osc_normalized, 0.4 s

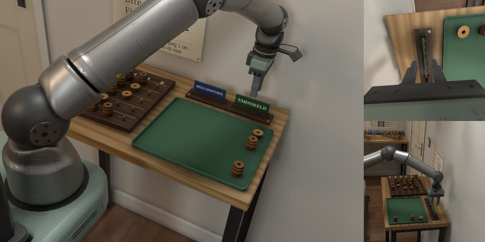R 643 -264 953, 0 0 -100, -100 -1 0, 32. Base. Camera -352 -443 1526, 75 31 -59, 44 -89 9

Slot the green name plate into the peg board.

[-0.010, 0.004, -0.132, 0.000, 0.000, 0.000, 0.42, 0.000, 0.000, 0.000]
